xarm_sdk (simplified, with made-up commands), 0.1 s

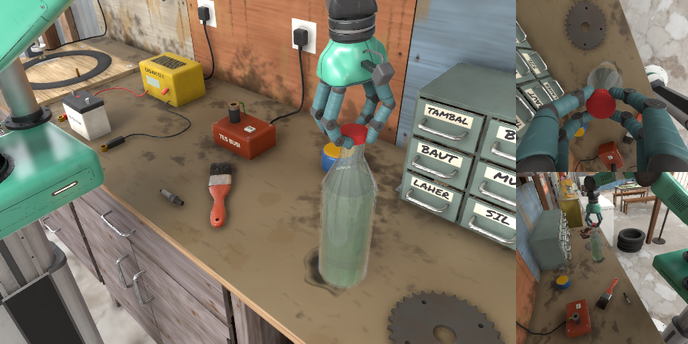R 525 412 303, 6 4 -100, -46 -89 -6, 19, tips 20 -18 145, 18 17 143, -18 16 143, -18 -17 144. Camera 817 -86 643, -58 57 -58, 73 68 -6
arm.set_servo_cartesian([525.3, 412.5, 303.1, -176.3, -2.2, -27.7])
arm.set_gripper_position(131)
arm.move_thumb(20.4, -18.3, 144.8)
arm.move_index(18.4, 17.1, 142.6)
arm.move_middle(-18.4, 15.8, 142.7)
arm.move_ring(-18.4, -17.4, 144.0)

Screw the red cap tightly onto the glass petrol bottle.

arm.set_servo_cartesian([524.9, 415.1, 278.0, -177.6, -1.6, -28.2])
arm.set_gripper_position(30)
arm.move_thumb(18.4, 5.2, 133.9)
arm.move_index(18.4, -11.9, 129.5)
arm.move_middle(-18.4, -16.1, 126.8)
arm.move_ring(-18.4, 15.7, 126.6)
